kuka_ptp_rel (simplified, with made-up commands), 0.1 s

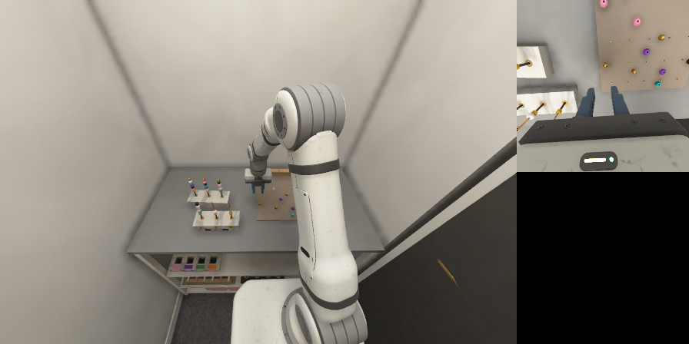R joints -16 28 112 0 39 15, 530 134 1001, 0 0 -100, 0 -100 0, 28. Torso joints 581. Base. Camera 6 148 1617, 72 -2 -69, -3 -100 0

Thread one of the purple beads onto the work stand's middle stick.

PTP_REL {A1 2.28, A2 1.53, A3 -0.46, A4 0.02, A5 -1.06, A6 -2.30}
